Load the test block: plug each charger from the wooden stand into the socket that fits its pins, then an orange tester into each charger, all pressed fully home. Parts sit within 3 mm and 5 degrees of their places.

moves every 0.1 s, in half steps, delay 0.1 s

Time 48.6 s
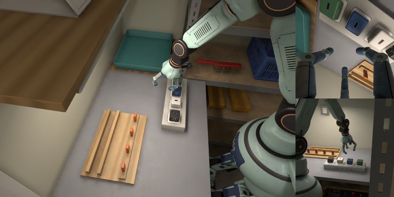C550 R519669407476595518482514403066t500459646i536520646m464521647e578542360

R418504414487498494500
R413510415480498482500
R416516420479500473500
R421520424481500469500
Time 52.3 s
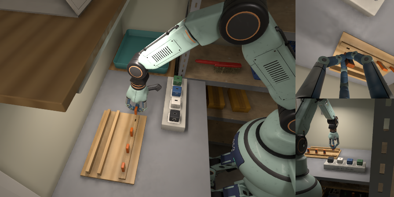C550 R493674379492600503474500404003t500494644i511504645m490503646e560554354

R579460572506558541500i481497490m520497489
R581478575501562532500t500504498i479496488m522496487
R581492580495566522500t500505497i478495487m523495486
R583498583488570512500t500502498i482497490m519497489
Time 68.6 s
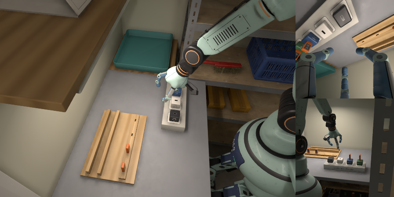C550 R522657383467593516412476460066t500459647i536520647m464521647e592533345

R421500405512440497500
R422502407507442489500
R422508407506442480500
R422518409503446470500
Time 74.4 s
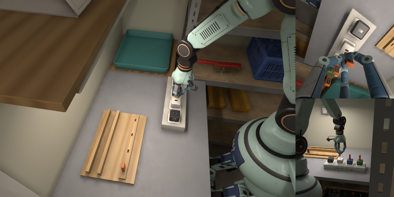C550 R541669394502600500401502514004t500494645i512506646m490505646e583539357

R500504500i485499493m515498492
Ri485498493
Rt501500500i484497492m516497492
Ri483497491
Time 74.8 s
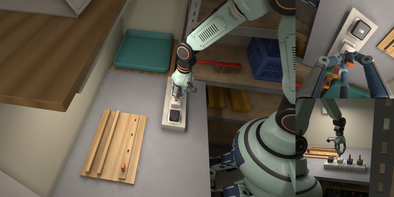C550 R541670394502600500401502514005t500493645i511506646m490505646e582540357

Rm516497491
hold
R503504501501500506500m517497491
R504506500503500512500
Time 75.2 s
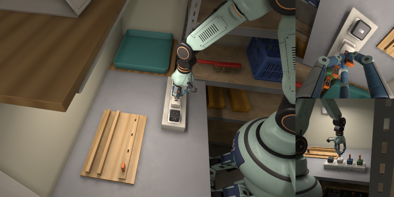C550 R541670393500600500401500514004t500493645i511506645m490505646e583539357

R505506501505502516500t500501500i482496491m518497491
R507506500504502514500
R504508500502500508500
R501510502i485499493m516498492
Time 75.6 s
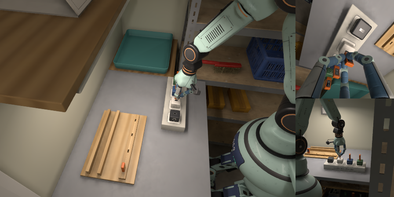C550 R542672394491600503401491514004t500493645i511506646m490505646e585538357

R500512500i486499494m515498493
R500514500t501500500i487499494m514498493
R500516500t500499500i488499494
R500516500t501500500i487498494
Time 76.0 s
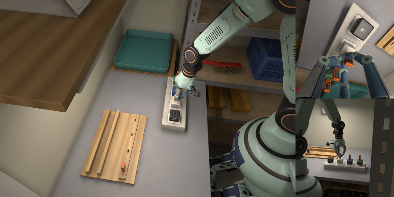C550 R542674394491600503401490514004t500493645i511506645m490505646e584539358

R498516501t501503498i483497492m518497491
R498512501t500512493i482491490m518491489
R498510501t500512493i482491489m519491488
Rt500512493i481492489
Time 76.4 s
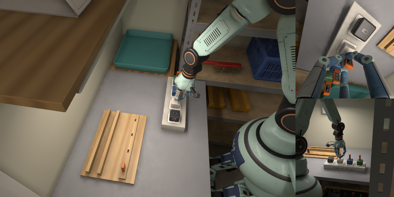C550 R543676394491600503401490514003t500493645i511504645m490502645e582540359

Rm519494489
R497506499m520494488
Ri480493489
hold
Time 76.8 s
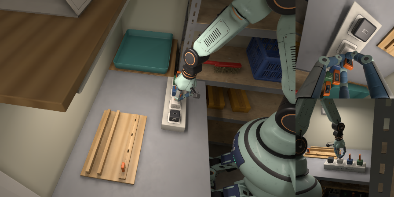C550 R543676394491600503401490514003t500494645i511503644m490502645e582540359

R498506501500500500500
R498508501
R497510502
R496512500
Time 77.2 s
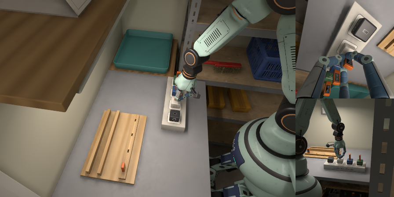C550 R543677394491599503401490514003t500494645i511503644m490502644e582540359

R496512500
Rt500512492i479495488m521495488
hold
hold
R494510501
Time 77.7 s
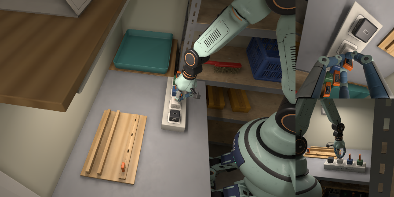C550 R543677394491600503401490514002t500494644i511503644m490501644e582540359

R494512501
R494514501
R494516501t500512493i481493489m520493488
hold
hold
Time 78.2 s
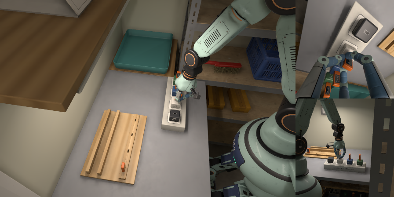C550 R543678393490599503401490514002t500494644i511502644m490501644e581541360

hold
R491510501499500494500
R489508502497500488500
R488506503497500483500
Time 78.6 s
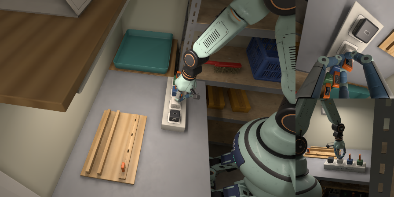C550 R543678393494600502401493514002t500494644i511501644m490500644e580542360

R488506503496500481500
R486508504496500481500
R488508503498500480500
R488510503497500483500
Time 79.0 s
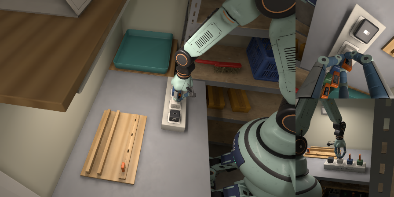C550 R542677394505600500401505514002t500493644i511501643m490499644e577544361

R490512503497500488500
R492514502
R494516501
R496514500
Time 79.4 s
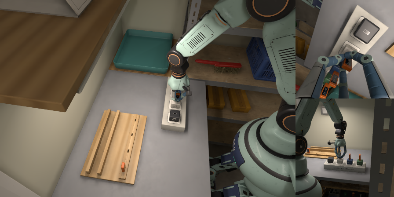C550 R541678394514599498402515514003t500493644i511500643m490499643e573546362

R497512502
R497514502
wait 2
R497506502
R498500501
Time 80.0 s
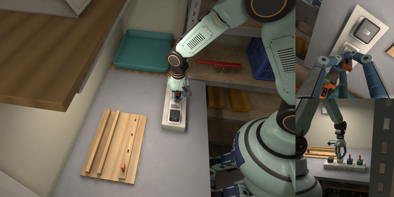C550 R541678394514599498402514514003t500493644i511500643m490499643e573546362

R498498501
R498496501
R498496501
hold
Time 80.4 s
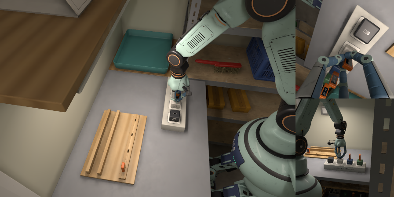C550 R541678394514599498402515514002t500493644i511501644m490500644e574546362

hold
R498500501t500506497i490496495m511497495
Rt500499500i499500500m500499500
R498490501t500498500i502501500m498501500
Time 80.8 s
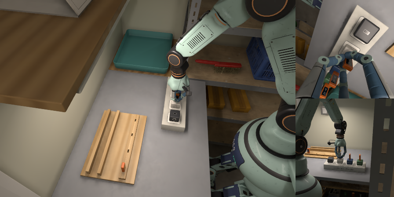C550 R541678394514599498402515514003t500493645i512501644m490500644e574546362

R500478500t500497500i503502500m497502500
R500464500t500488500i509507500m492508500
R497454495500498500500t500483501i512511501m489511501
R482442474502490508500t500487501i507508502m491509502
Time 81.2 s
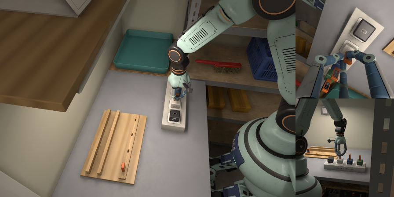C550 R541672394514599498402514514018t500484645i518506645m484504645e576544360

R464438449506478517500t500494501m495506502
R448450426511466530500i499502501
R438466414514458543500
R435478408517454548500m500501500
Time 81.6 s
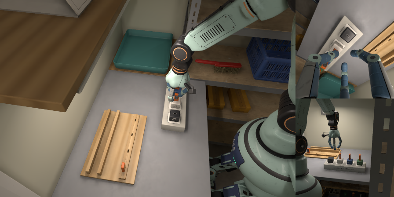C550 R529659379491599507401492490035t500475646i522513646m478512647e589534346

R432486408518450545500
R430492407515444533500
R427496406512442521500
R426498405512442509500
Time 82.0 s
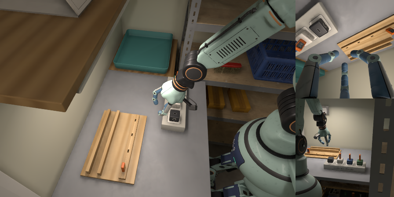C550 R515657362465593510415473454035t500475646i522513647m478513647e593532341

R426500405512442500500
R423504404510442489500
R421508405509442480500
R421518405508444471500
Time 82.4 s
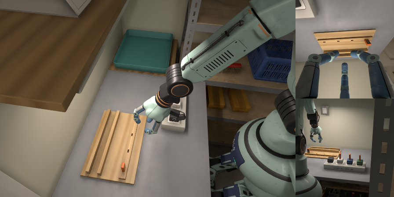C550 R499657341466594503442481421035t500475646i522513647m478513647e584535338

R424530410506450464500
R432546419504458465500
R442560432505464469500
R463566455503472477500
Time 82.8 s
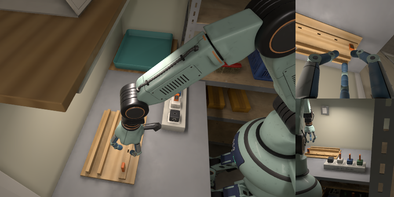C550 R484665322491600500471497404035t500475646i522513646m478513647e563549331

R480564475500480488500
R490546492500490496500
R497528499500496500500
R500514500
